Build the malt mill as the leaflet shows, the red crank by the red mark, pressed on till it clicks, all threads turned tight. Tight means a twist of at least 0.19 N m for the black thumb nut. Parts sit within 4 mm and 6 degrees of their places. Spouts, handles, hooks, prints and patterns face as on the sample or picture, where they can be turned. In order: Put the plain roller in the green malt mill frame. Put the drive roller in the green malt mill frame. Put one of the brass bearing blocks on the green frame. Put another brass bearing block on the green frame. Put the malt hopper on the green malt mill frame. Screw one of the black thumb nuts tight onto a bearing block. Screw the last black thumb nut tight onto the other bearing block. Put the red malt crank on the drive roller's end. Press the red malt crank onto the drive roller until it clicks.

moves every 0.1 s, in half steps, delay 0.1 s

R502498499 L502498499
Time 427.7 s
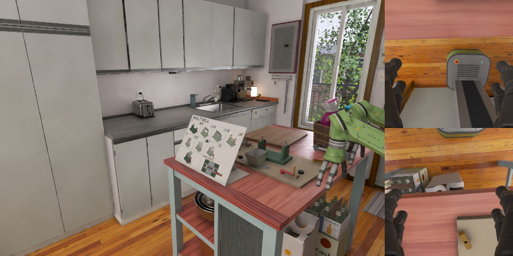C516 R703620517500600500419500442126t518426647i518574647m482574647r482426647e760576468 L643620462500600500581500558126t518574647i518426647m482426647r482574647e689577403

R502494499 L501494498
R502480499e500482500 L501480498e500482500
R501462498e499466502 L502462499e500464500
R501450498e498454501 L502450499e499454502
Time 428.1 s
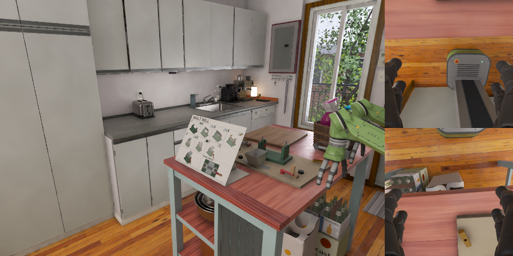C516 R703616517500600500419500442126t518426647i518574647m482574647r482426647e760572468 L643616462500600500581500558126t518574647i518426647m482426647r482574647e689573403

R502450499e500452500 L502450499e499454502
R502458499e500456500 L501456498e500456500
R502472499e500468500 L502472499e500468500
L502490499
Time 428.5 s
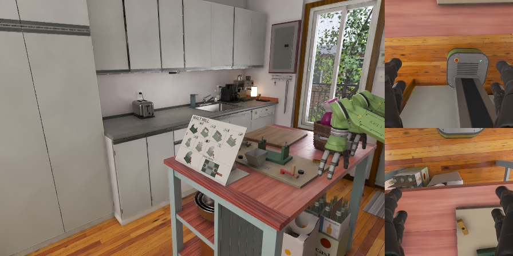C516 R703607517500600500419500442126t518426647i518574647m482574647r482426647e760563468 L643607462500600500581500558126t518574647i518426647m482426647r482574647e689564403

hold
L500498500
hold
R501498498
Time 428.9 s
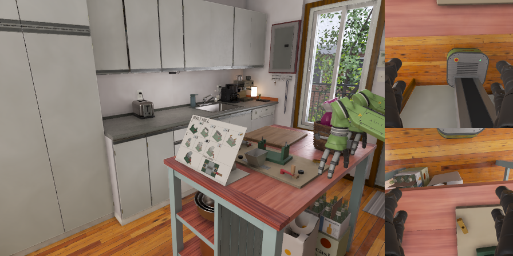C516 R703607517500600500419500442126t518426647i518574647m482574647r482426647e760563468 L643607462500600500581500558126t518574647i518426647m482426647r482574647e689564404

Rt500504500i500496500m500496500r500504500
Rt500510500i500490500m500490500r500510500
Rt500512500i500489500m500489500r500511500
Rt500510500i500489500m500489500r500511500
Rt500507500i500489500m500489500r500511500
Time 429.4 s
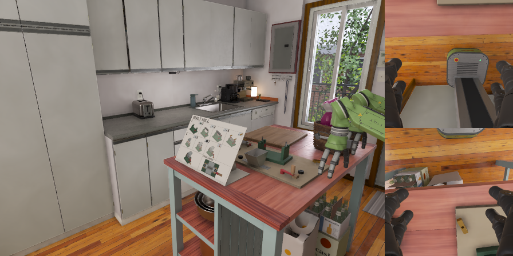C516 R703607517500600500419500442106t518439647i518561647m482561647r482439647e760563468 L643607462500600500581500558126t518574647i518426647m482426647r482574647e689564404

Rt500505500i500489500m500489500r500511500
Rt500505500i500489500m500489500r500511500
Rt500506500i500489500m500489500r500511500
Rt500507500i500489500m500489500r500511500
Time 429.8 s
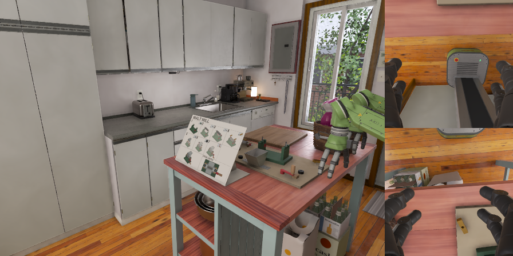C516 R703607517500600500419500442086t518446647i518548647m482548647r482452647e760563468 L643607462500600500581500558126t518574647i518426647m482426647r482574647e689564404

Rt500508500i500489500m500489500r500511500
Rt500509500i500489500m500489500r500511500
Rt500509500i500489500m500489500r500511500
Rt500509500i500495500m500495500r500505500
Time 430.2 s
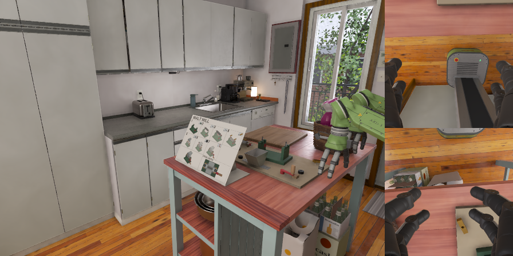C516 R703607517500600500419500442065t518455647i518537647m482537647r482463647e760563468 L643607462500600500581500558126t518574647i518426647m482426647r482574647e689564404

Rt500510500i500496500m500496500r500504500
Rt500502499i500495499m500495499r500505499
Rt500512497i500479494m500479494r500521494
Rt500504500i500499500m500499500r500501500
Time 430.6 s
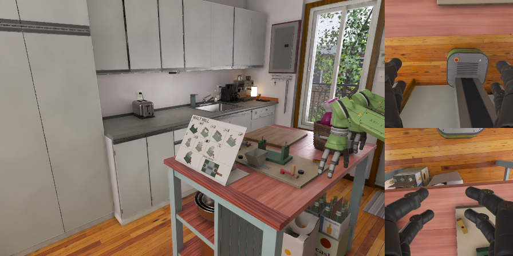C516 R703607517500600500419500442049t518464647i518530647m482530647r482470647e760563468 L643607462500600500581500558126t518574647i518426647m482426647r482574647e689564404

Rt500509499i500492498m500492498r500508498
Rt500499501i500510502m500510502r500490502
hold
hold
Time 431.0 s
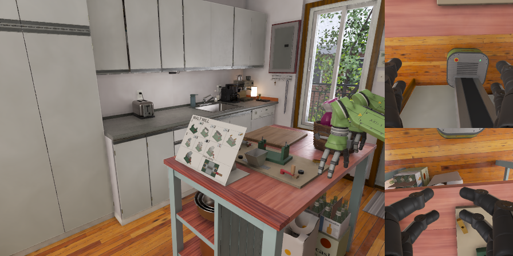C516 R703607517500600500419500442041t518470646i518527646m482527646r482473646e760563468 L643607462500600500581500558126t518574647i518426647m482426647r482574647e689564404

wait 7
R502498499
R503498497
hold
R502498499
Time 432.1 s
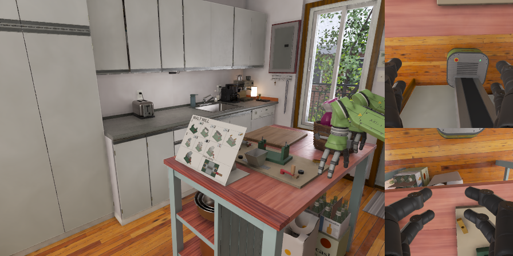C516 R704607517500600500419500442045t518469646i518530646m482530646r482470646e760563468 L643607462500600500581500558126t518574647i518426647m482426647r482574647e689564404

hold
hold
B500502500
B501506500
B502511500
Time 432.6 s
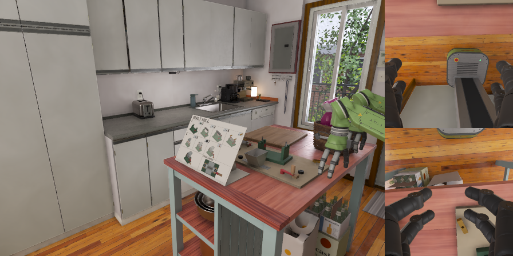C516 R703607517500600500419500442045t518469646i518530646m482530646r482470646e759563467 L643607462500600500581500558126t518574647i518426647m482426647r482574647e689564403

B502516500
B503520500
B503525500
B504530500
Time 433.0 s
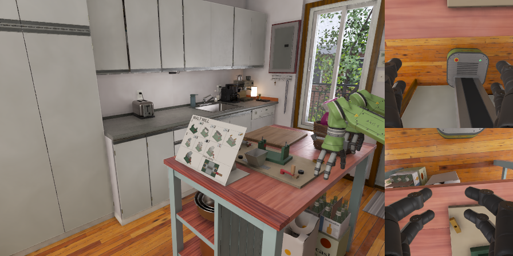C516 R696607513500600500419500442045t518469646i518530646m482530646r482470646e752563464 L635607458500600500581500558126t518574647i518426647m482426647r482574647e681564399

B505535500
B506538500
B506542500
B506547500
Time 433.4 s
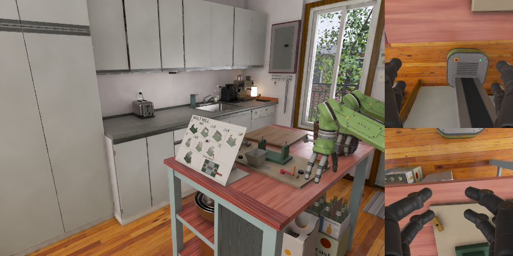C516 R682607506500600500419500442045t518469646i518530646m482530646r482470646e738563456 L621607450500600500581500558126t518574647i518426647m482426647r482574647e667564392

B507550499
B507553499
B508556500
B508560500
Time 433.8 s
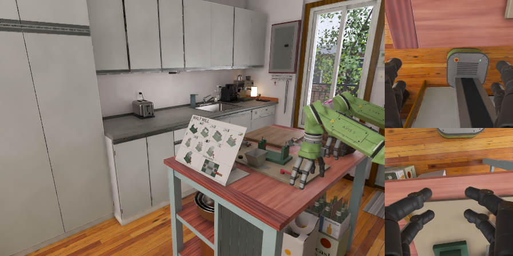C516 R662607495500600500419500442045t518469646i518530646m482530646r482470646e718563446 L601607440500600500581500558126t518574647i518426647m482426647r482574647e647564381

B509562500
B509563500
B509565500
B509567500
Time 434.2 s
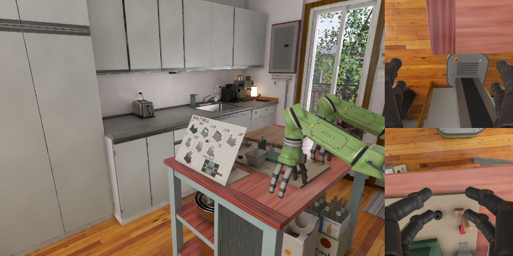C516 R638607482500600500419500442045t518469646i518530646m482530646r482470646e694563433 L577607427500600500581500558126t518574647i518426647m482426647r482574647e623564369

B509568499
B509569500
B510570500
B510570500
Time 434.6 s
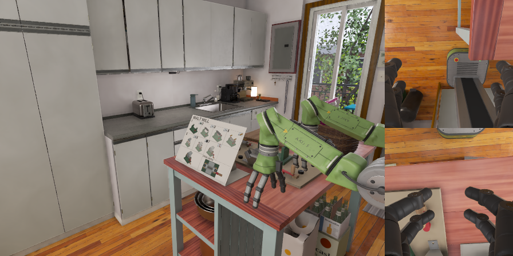C516 R612607469500600500419500442045t518469646i518530646m482530646r482470646e668563419 L552607414500600500581500558126t518574647i518426647m482426647r482574647e598564355

B510569499
B509569500
B509567500
B509566500
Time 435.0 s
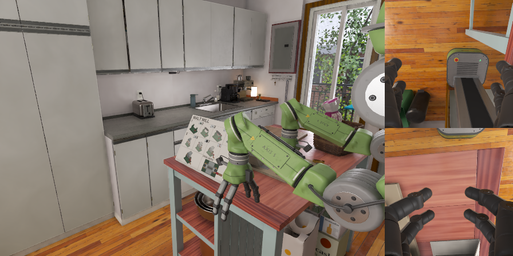C516 R586607455500600500419500442045t518469646i518530646m482530646r482470646e642563406 L525607400500600500581500558126t518574647i518426647m482426647r482574647e572564342

B509564499
B509563500
B508560500
B508557500
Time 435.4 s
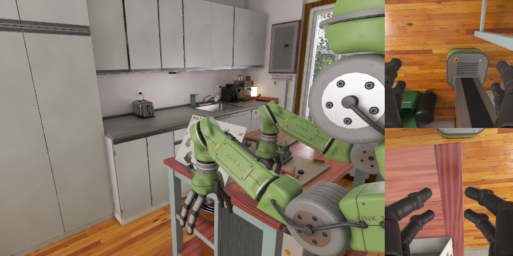C516 R562607442500600500419500442045t518469646i518530646m482530646r482470646e619563393 L502607388500600500581500558126t518574647i518426647m482426647r482574647e548564329

B508554499
B507551500
B506548500
B506544500
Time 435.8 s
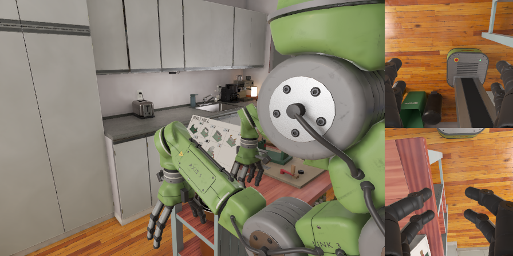C516 R545607433500600500419500442045t518469646i518530646m482530646r482470646e604563385 L484607379500600500581500558126t518574647i518426647m482426647r482574647e533564321

B506540500
B505536500
B504532500
B504527500
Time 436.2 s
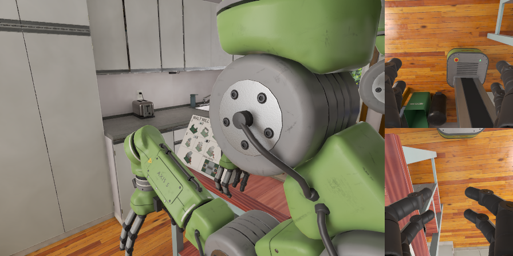C516 R529607425500600500419500442045t518469646i518530646m482530646r482470646e585563376 L468607370500600500581500558126t518574647i518426647m482426647r482574647e514564312

B503522500
B503517500
B502512500
B501508500
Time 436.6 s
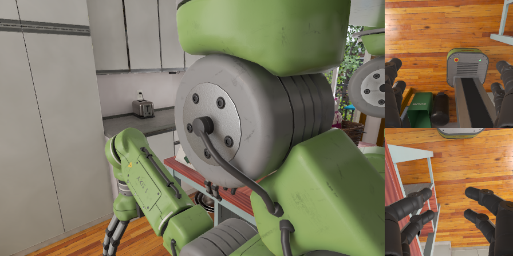C516 R522607422500600500419500442045t518469646i518530646m482530646r482470646e579563373 L461607367500600500581500558126t518574647i518426647m482426647r482574647e509564309

hold
B502503498
B506506495
B511511491
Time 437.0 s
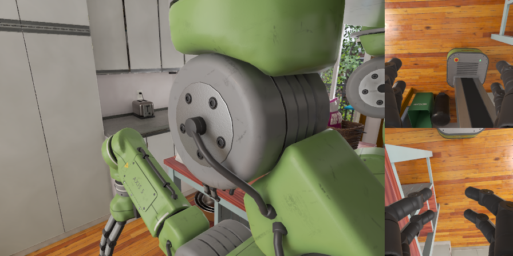C516 R521606421500600500418500442045t518469646i518530646m482530646r482470646e576563372 L460607367500600500582500557126t518574647i518426647m482426647r482574647e505564308

B516516487
B520521484
B524525481
B528528479
